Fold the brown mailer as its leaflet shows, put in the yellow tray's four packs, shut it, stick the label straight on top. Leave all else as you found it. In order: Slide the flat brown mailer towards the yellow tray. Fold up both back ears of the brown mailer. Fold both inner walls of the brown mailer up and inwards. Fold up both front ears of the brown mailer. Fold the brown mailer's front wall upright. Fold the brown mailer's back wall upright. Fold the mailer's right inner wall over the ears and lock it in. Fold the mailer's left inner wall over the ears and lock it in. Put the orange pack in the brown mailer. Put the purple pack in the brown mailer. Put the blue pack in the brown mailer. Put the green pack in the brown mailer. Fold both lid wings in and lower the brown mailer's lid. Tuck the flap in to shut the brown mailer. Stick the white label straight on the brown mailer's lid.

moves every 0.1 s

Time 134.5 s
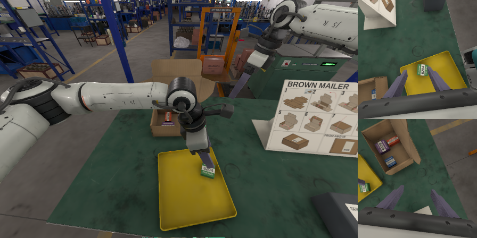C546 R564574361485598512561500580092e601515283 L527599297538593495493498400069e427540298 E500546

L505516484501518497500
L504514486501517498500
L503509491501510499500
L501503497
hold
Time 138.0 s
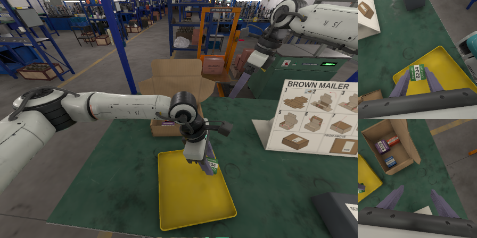C546 R564574361485598512561500580092e601515283 L529606291539591488470500405049e428545297 E500546

hold
hold
hold
L502488505500492500500
L502477510500483500500
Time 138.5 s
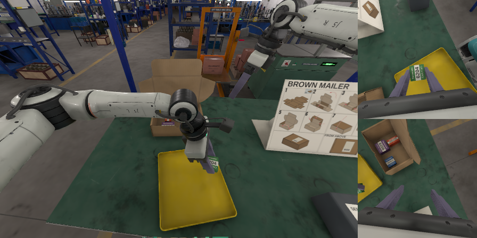C546 R564574361485598512561500580092e601515283 L530603292540591491479500402049e428544297 E500546

L502473514500481500500
L501475516500481500500
L498480520500481500500
L496485525500482500500
L494491529500482500500
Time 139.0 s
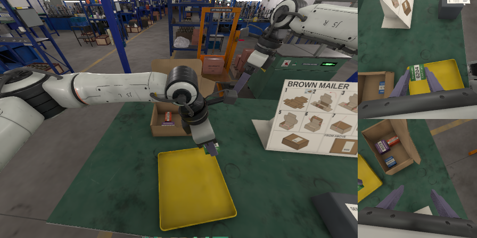C546 R564574361485598512561500580092e601515283 L529592304540591506515500401049e427535298 E500546

L493495530500481500500
L492497530500481500500
L492498530501481500500
L492499529500481500500
L492499529500481500500
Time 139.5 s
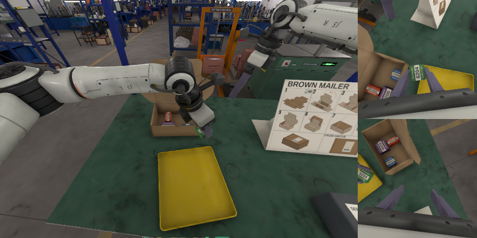C546 R564574361485598512561499580092e601515283 L525591320535592520550500414049e426533297 E500546

L492499529501482500500
L492499529501482500500
L491498530500481500500
L491498529500481500500
L491499529500482500500
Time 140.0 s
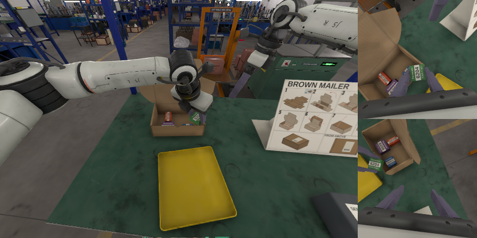C546 R564574361485598512561499580092e601515283 L520590337526591531578500437049e429531298 E500546

L491499529500481500500
L491498529501481500500
L491498528501482500500
L491499528500482500500
L491501528500481500500
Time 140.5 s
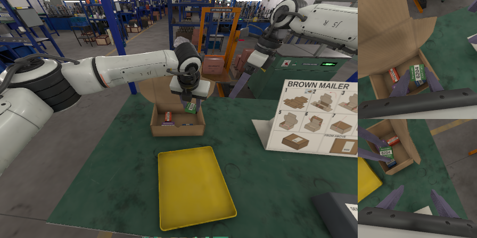C546 R564574361485598512561499580092e601515283 L515590353513592538595500469049e436530298 E500546

L492505527501481500500
L492509525501481500500
L494516520500481500500
L497524514500483500500
L499533507501490500500
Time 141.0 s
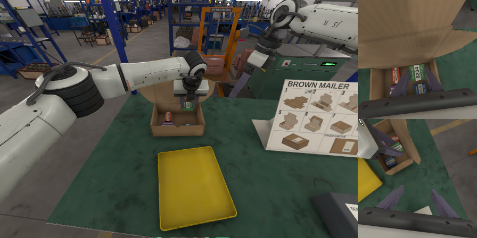C546 R564574361485598512561499580092e601515283 L512599364499592540600500503049e447534298 E500546

L499540502
L499539500
L500533500500500500500
L501523500
L500514500
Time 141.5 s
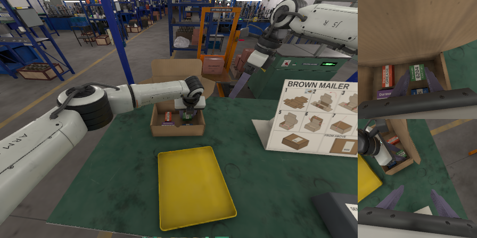C546 R564574361485598512561500580092e601515283 L512617364498591540600500504049e449544298 E500546

L500507499
L500503500500500500512
L500501500
hold
hold
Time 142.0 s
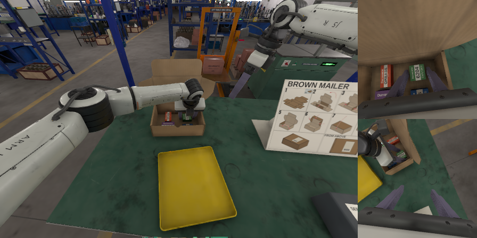C546 R564574361485598512561500580092e601515283 L512618364498591540600500504061e449545298 E500546

hold
hold
L500495500
L500488500
L500476500
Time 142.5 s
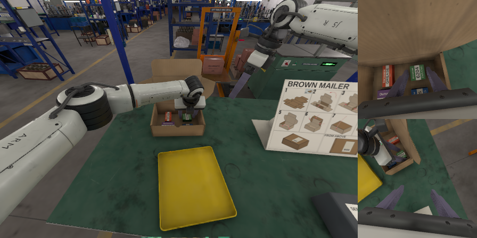C546 R564574361485598512561500580092e601515283 L511614364498591540600500504061e449543298 E500546

L500466500
L500460498
L500459495500501501531
L499458492498507501500
L497458489496513501500
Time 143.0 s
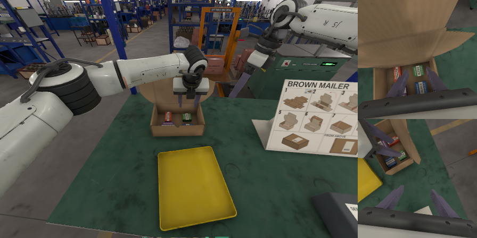C546 R564574361485598512561500580092e601515283 L511592361500592539600501496061e446532298 E500546

L487461489496516502500
L478465491495516502500
L469471495495516502500
L463477497495516502500
L461480498495515502500
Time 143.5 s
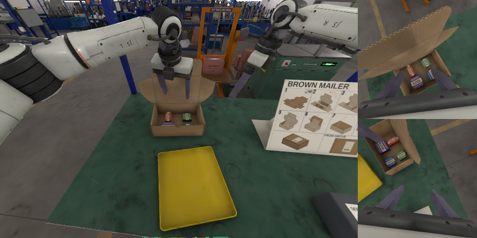C546 R564574361485598512561500580092e601515283 L496575358508595530594503466092e430524297 E500546

R497498501 L461479498496515502500
R481491505 L460480498496516502500
R463484509 L459480499495516502500
R455480510499501499500 L459481503495516502500
R455480510499501498500 L460483507496516502500
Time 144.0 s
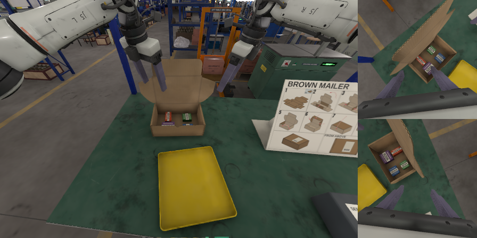C546 R548567365486598511561500579092e590512288 L473564358512598518579502438092e417520294 E500546

R456480510 L464488517496516502500
R459481510 L470493525496515502500
R475489506500500500500 L484497517498509502500
L496500506
R501500500
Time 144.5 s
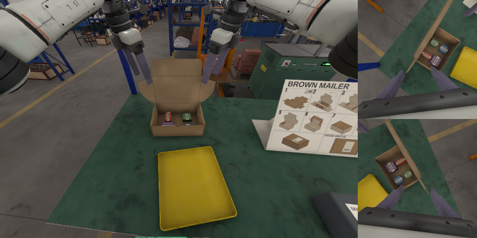C546 R534561368487599511561500579092e572510293 L463561365513598512567500426092e421518294 E500546

hold
hold
hold
R500499500
R501498499
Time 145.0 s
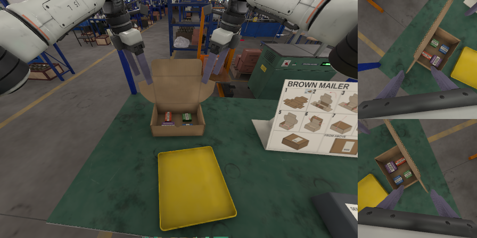C546 R534561368487598511561500579092e572510293 L463561366512598512567501426092e421518294 E500546

hold
hold
hold
R495513503500501500500 L504512505500501500500
R490525506 L509524509
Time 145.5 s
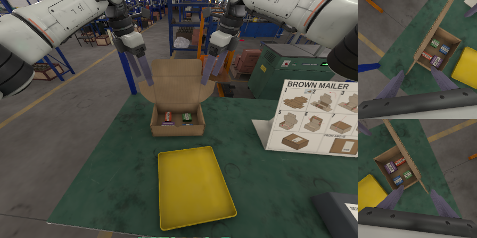C546 R533564369487598511562500578092e572510293 L464564367513598512566501425092e422519295 E500546

R491527507 L508527509
R495520504500502500478 L505521506500499500478
R497510500500508500500 L504511501500493500500
R498503499500514500460 L503503498500487500460
R498500499500516500460 L502500498500484500460
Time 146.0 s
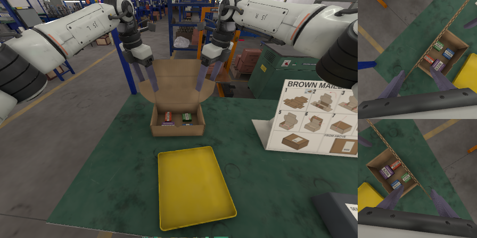C546 R530572370488599513573500568088e571514294 L467572368511599513576500435075e424523296 E500546

R497500498500516500460 L502499498500483500460
R498500498500517500460 L503499498500483500461
R498499498500517500460 L503500498500484500460
R497499498500516500460e499492497 L504500498500484500500
R496500498500516500460 L503500499500483500479
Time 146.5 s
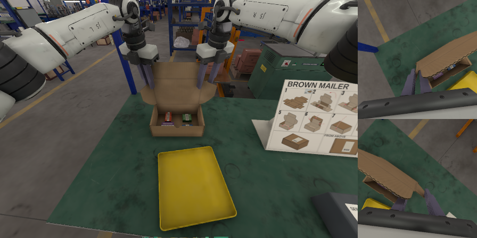C546 R529571369493599516591500542038e571511294 L468572367506599516593501462004e423523296 E500546

R495500498500517500460 L503500499500483500500
R495501499500517500473 L504500499500483499500
R498500500500517500500 L504500499500483498500
R498499499500517500500 L504500499500484499500
R500499500500517500500 L503500500500484499500
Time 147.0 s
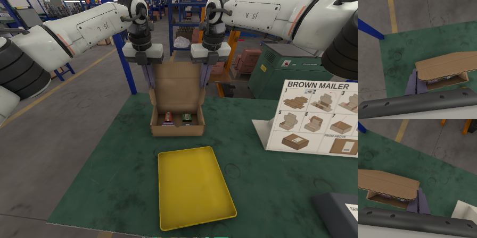C546 R527572368499599517599500511002e568510293 L470572367500599517600501494001e426522296 E500546

R499498501500516500500 L502500500500484499500
R499498501500510500500 L501500500500490499500
hold
hold
R501501495507500500500 L500502494507499500500
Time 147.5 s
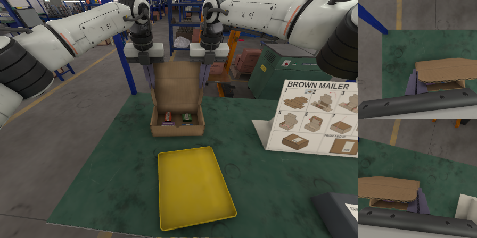C546 R526572368500598518600500499002e566509293 L471572367498598518600500506001e428521296 E500546

R501502489513500500500 L500503488513499501500
R501503484516501500500 L500504484515500500500
R501505484516501500500 L500507484516500500500e465501488
R501507484516500500500 L500509484516500501500
R501507483516500500500 L500509483515499501500
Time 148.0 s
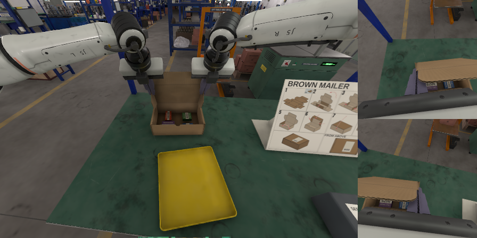C546 R527575360499587549600501499002e585500285 L471574359498587550600499505002e407522290 E500546

R501509483515501500500e509486488 L499511483515499501500
R501511485515501500500 L499513484514499501500
R501512486516501500500e505500498 L499514486515499501500
R501512487516501500500e507513505 L500514487516499502500
R501513488516501500500e504519510 L499515487515499502500
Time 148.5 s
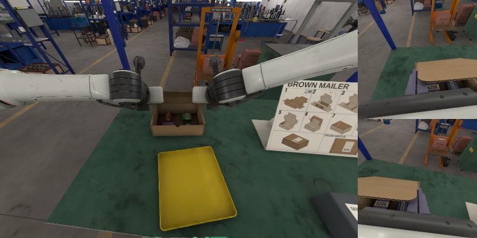C546 R527581352499567574600502500002e590499282 L471581351498567575600498505002e399528287 E500546

R501513489516500500500e497520512 L499515489516499501500
R501514491517500500500e492521514 L499516490516499501500
R500514492517501501500e488526517 L499516491516498501500e510514507
R500509494512501501500e490519512 L499512494511499501500e512503507
R500503498 L499505498505499501500e506499504
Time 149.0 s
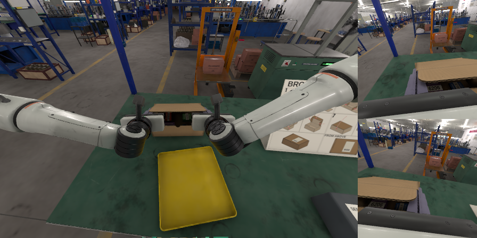C546 R527588347499544590600502500002e586511289 L471588346498544590600497503002e401535288 E500546

Le503500502
hold
R500499500
hold
R500499499
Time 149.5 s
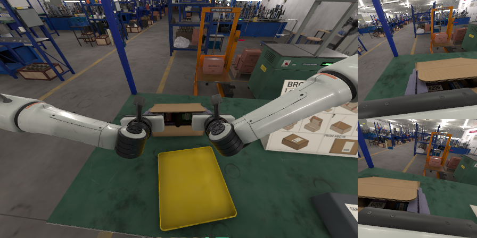C546 R527588347499544590600502500002e586511290 L471588346498544590600497504002e401535289 E500546

R500498499
hold
hold
R500499499 L500501500500499501521
hold
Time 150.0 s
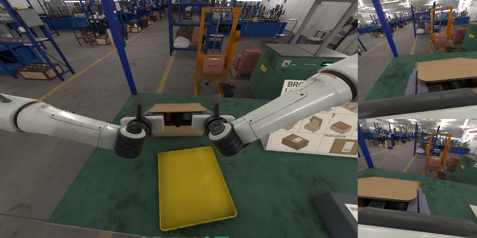C546 R527588347499544590600502500002e586511290 L471588346498544590600497504002e401535288 E500546

hold
hold
L500499501500499500500
L501495492500500501500
L501490478500501502500
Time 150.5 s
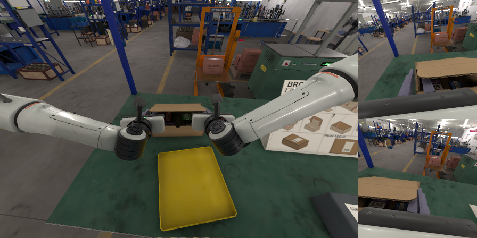C546 R527588347499545589600502500002e586511289 L471587343497544590600498504023e402535289 E500546

L501488471500501502500e503493501
L501488474e506489503
L490491483496500501500e491485494
L474495493491500500500e469482479
L467488502486500500500
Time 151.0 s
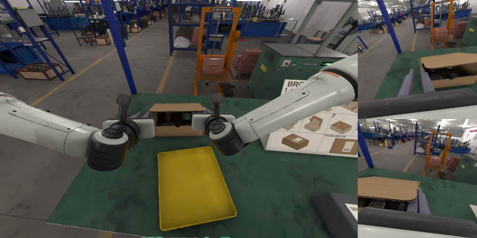C546 R527588347499545589600502500002e586511289 L464582333497553585600501503023e396528285 E500546

L472470509483500500540
L489469519484504498540
L508482532487510495540
L518492540489513494540
L521495541489514493540e508499507
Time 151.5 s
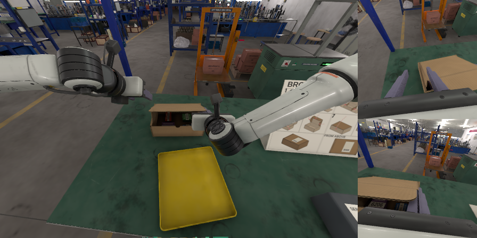C546 R527588347499545589600502500002e586511289 L464571349513573567599493488071e386520274 E500546

L526500538490515493540e514500513
L531506534491515493540
L535515528490515494522
L538523522489515494500
L540527517490514494500
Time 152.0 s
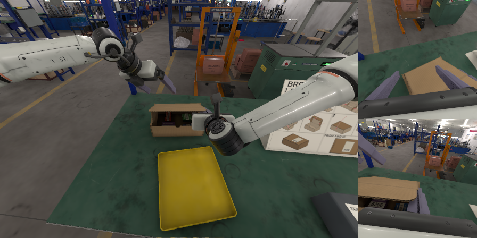C546 R527588347499545589600502500002e586511289 L483577365539581544590476465124e398523285 E500546

L540527516490514494500
L538526515490514494500
L536525514491513494500
L529525509493511496500
L516527500496506498500
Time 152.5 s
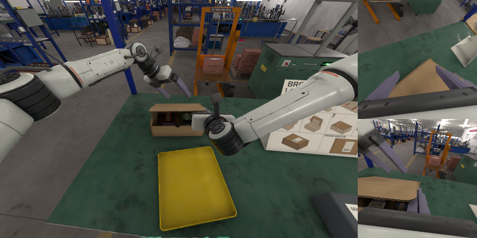C546 R527588347499545589600502500002e586511289 L501590372555582519577460450124e421536296 E500546

L504526494499501499500
L498517492501500498500
L498508492501500497500
L500503495
L500501499
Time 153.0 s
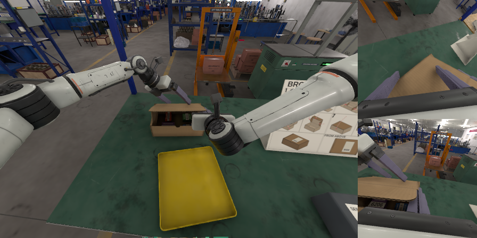C546 R527588347499545589600502500002e586511289 L501597369558580519575457450124e418541295 E500546

hold
hold
R500499500502500501521
hold
R500499501501500500500
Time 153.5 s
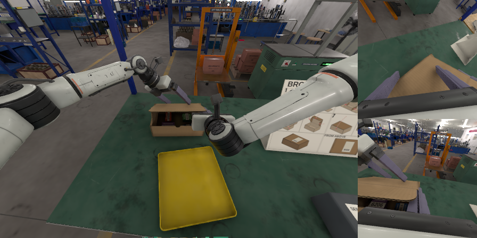C546 R527588347499545590600503500012e586511290 L501597369558579519575457450124e418541295 E500546

hold
hold
hold
R500498494
R501493479500499498500
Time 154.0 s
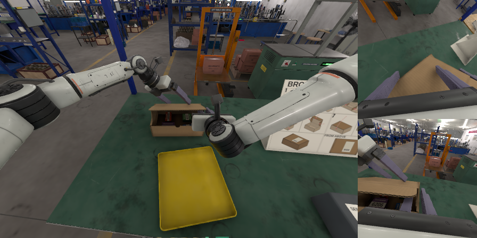C546 R527587344499544590600502500023e586511289 L501597369558579519575457450124e418541295 E500546

R502489470500499497500e499491497
R502488472e498489497
R507490480498500500500
R522495491493500500500
R532492501487500499500e552490466
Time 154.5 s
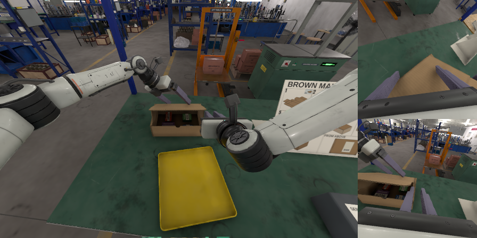C546 R534582334500551586600499501023e593505284 L501597369558579519575457450124e418541295 E500546

R530476508484500499500e553483455
R516461509485500500477e532474458
R493455503489500500500e503471475
R473463496493500500500e481472494
R459480487495500500500e465476509
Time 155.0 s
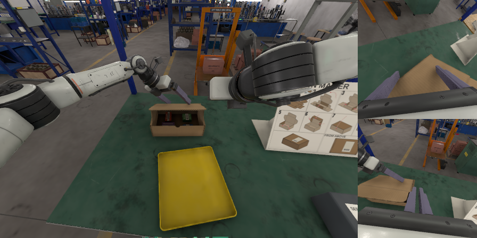C546 R532562335499568574600500501000e603492268 L501597369558579519575457450124e418541295 E500546

R453493482496500500500e456481516
R451501480496500500500e452485516
R450503480495500500500e450489514
R449504481495500500500e450493513
R449507485496500500500e450498512
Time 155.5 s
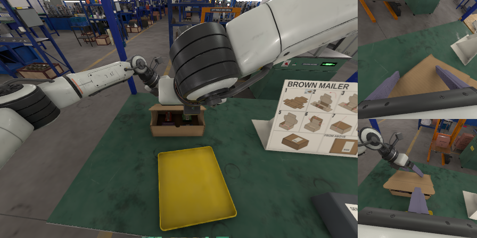C546 R504563324500574567600499501000e576484277 L501597369558579519575457450124e418541295 E500546

R449512490496500500500e450504512
R457513494496499500500e459507509
R477507498498499501500
hold
hold
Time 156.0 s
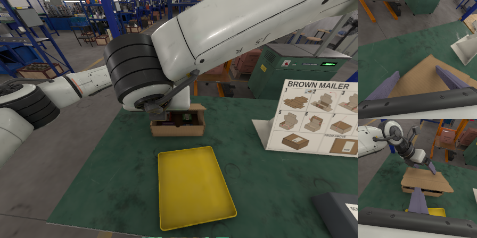C546 R489567322500577564600500501000e559486280 L501596369558579519575457450124e418541295 E500546

hold
hold
hold
R501500501
hold
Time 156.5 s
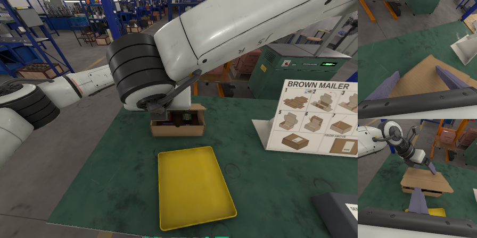C546 R490567322499577564600500501000e559486280 L501596369558579519575457450124e418541295 E500546

hold
R500503506
R500506511500501500500
R499510507
R499513499
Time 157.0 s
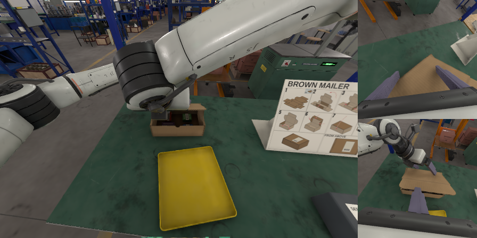C546 R489570325500577564600500500000e559488282 L501596369558579519575457450124e418541295 E500546

R500515496
R500517498
R500520498501500500500
R501522499502500500500
R501521502504500500500 L501500499499500500500
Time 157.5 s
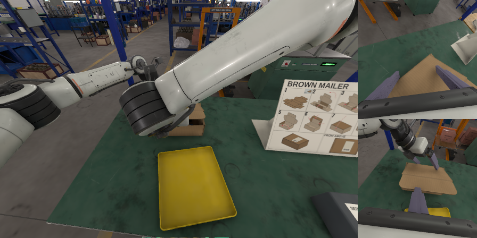C546 R489579322499575566600500501000e555491284 L501597370557579520575458449125e418542296 E500546

R501520506506500500500
R501519511507500500500
R500519516508501500500e483509504
R500517519508501500500
R500515517507500500500
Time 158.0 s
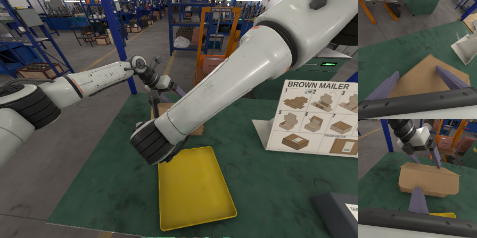C546 R489589325500567574600500501000e547496286 L501597370558579519575457449125e418542295 E500546

R501510517505500500500
R501508517
R501506517
R501506517
R501504517
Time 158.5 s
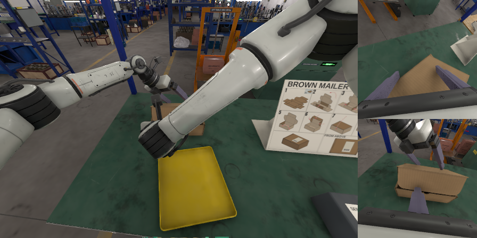C546 R489594333499565576600500501000e546501288 L501596370558579519575457450125e418542295 E500546

R501502515
R501500510
hold
hold
hold
